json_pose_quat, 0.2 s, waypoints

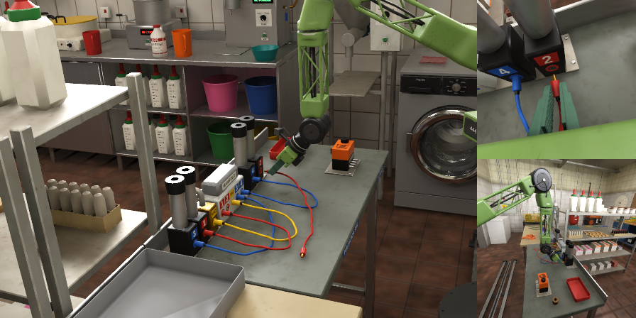R 801 -273 43, 54 -39 -74, -58 -82 0, 12. Base. Camera 1205 1421 845, -16 -91 -39, -98 20 -7
{"arm": {"position": [0.801, -0.273, 0.043], "rotation": [0.110, 0.890, -0.283, 0.341], "gripper": 0.012}, "base": [0.000, 0.000, 0.000]}

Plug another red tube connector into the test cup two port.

{"arm": {"position": [0.807, -0.276, 0.042], "gripper": 0.000}}
